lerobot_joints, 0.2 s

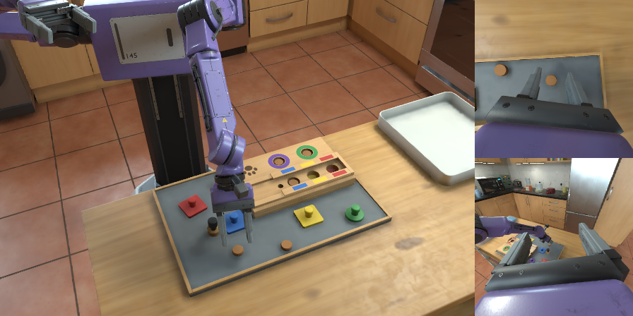R joints 145 80 76 138 -81 -41 -143, 435 -124 480, 74 66 -15, 67 -72 18, 94. L joints 118 -20 -16 70 47 -23 169, 721 183 71, 55 1 -84, 3 -100 0, 48. Torso joints 688. Camera 1353 145 901, -74 6 -67, 12 99 -4
{"right_j1.pos": 145.0, "right_j2.pos": 80.0, "right_j3.pos": 76.4, "right_j4.pos": 137.8, "right_j5.pos": -81.2, "right_j6.pos": -40.9, "right_j7.pos": -142.9, "right_grip.pos": 100, "left_j1.pos": 118.0, "left_j2.pos": -20.2, "left_j3.pos": -15.6, "left_j4.pos": 69.9, "left_j5.pos": 47.4, "left_j6.pos": -23.2, "left_j7.pos": 168.9, "left_grip.pos": 51, "t1.pos": 688.1}

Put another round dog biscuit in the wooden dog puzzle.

{"right_j1.pos": 145.0, "right_j2.pos": 80.0, "right_j3.pos": 76.4, "right_j4.pos": 137.8, "right_j5.pos": -81.2, "right_j6.pos": -40.9, "right_j7.pos": -142.8, "right_grip.pos": 100, "left_j1.pos": 115.9, "left_j2.pos": -19.8, "left_j3.pos": -15.6, "left_j4.pos": 69.0, "left_j5.pos": 47.2, "left_j6.pos": -21.7, "left_j7.pos": 168.1, "left_grip.pos": 51, "t1.pos": 688.1}
